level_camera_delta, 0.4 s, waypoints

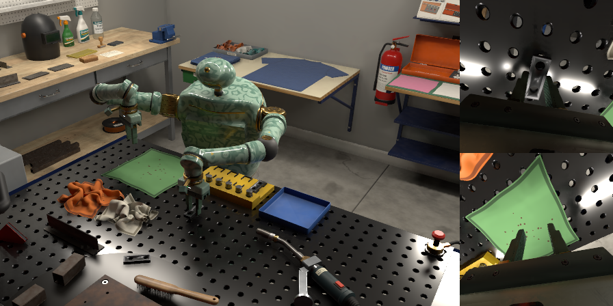R -397 876 1781, 0 100 0, -58 0 81, 42. L -120 993 1438, -1 100 0, -83 -1 56, 29. Base. Camera 1026, 0 47 88, 100 -1 0

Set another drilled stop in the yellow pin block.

R500500500 L590438602500500499486 B500500500
